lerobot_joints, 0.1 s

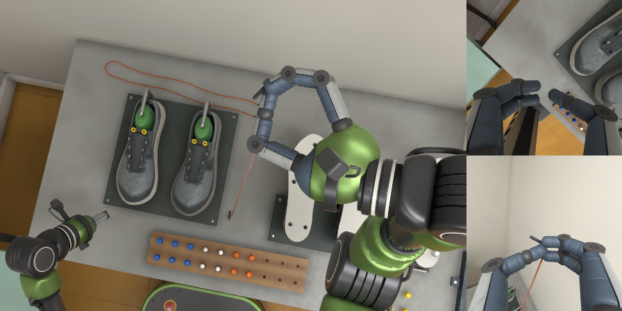R joints 7 82 88 93 -107 66, 641 -65 909, 63 77 -8, 74 -57 35, 0, tips 0 -4 128, 12 5 131, -12 4 130. L joints 22 -9 131 34 -98 120, 416 298 182, 8 10 -99, 67 -74 -2, 10, tips 0 14 129, 12 -13 131, -12 -13 131. Torso joints 674. Base. Camera 489 -66 1452, 13 4 -99, 19 -98 -1
{"right_j1.pos": 6.9, "right_j2.pos": 81.9, "right_j3.pos": 88.4, "right_j4.pos": 93.4, "right_j5.pos": -107.3, "right_j6.pos": 66.5, "right_grip.pos": 0, "right_thumb_x.pos": 0.0, "right_thumb_y.pos": -4.4, "right_thumb_z.pos": 128.3, "right_index_x.pos": 11.5, "right_index_y.pos": 4.9, "right_index_z.pos": 131.0, "right_middle_x.pos": -11.5, "right_middle_y.pos": 4.0, "right_middle_z.pos": 130.2, "left_j1.pos": 22.0, "left_j2.pos": -9.2, "left_j3.pos": 130.6, "left_j4.pos": 34.4, "left_j5.pos": -98.2, "left_j6.pos": 119.5, "left_grip.pos": 8, "left_thumb_x.pos": 0.0, "left_thumb_y.pos": 14.3, "left_thumb_z.pos": 129.2, "left_index_x.pos": 11.5, "left_index_y.pos": -13.2, "left_index_z.pos": 130.6, "left_middle_x.pos": -11.5, "left_middle_y.pos": -13.2, "left_middle_z.pos": 130.6, "t1.pos": 673.7, "forward.pos": 0.0, "left.pos": 0.0, "turn_left.pos": 0.0}

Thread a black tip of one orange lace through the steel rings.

{"right_j1.pos": 7.7, "right_j2.pos": 85.5, "right_j3.pos": 77.1, "right_j4.pos": 91.4, "right_j5.pos": -107.6, "right_j6.pos": 58.2, "right_grip.pos": 0, "right_thumb_x.pos": 0.0, "right_thumb_y.pos": -2.8, "right_thumb_z.pos": 127.8, "right_index_x.pos": 11.5, "right_index_y.pos": 2.0, "right_index_z.pos": 128.8, "right_middle_x.pos": -11.5, "right_middle_y.pos": 2.5, "right_middle_z.pos": 128.6, "left_j1.pos": 22.0, "left_j2.pos": -9.2, "left_j3.pos": 130.6, "left_j4.pos": 34.4, "left_j5.pos": -98.2, "left_j6.pos": 119.5, "left_grip.pos": 9, "left_thumb_x.pos": 0.0, "left_thumb_y.pos": 14.5, "left_thumb_z.pos": 129.3, "left_index_x.pos": 11.5, "left_index_y.pos": -13.5, "left_index_z.pos": 130.8, "left_middle_x.pos": -11.5, "left_middle_y.pos": -13.5, "left_middle_z.pos": 130.8, "t1.pos": 673.7, "forward.pos": -0.1, "left.pos": 0.0, "turn_left.pos": 0.0}
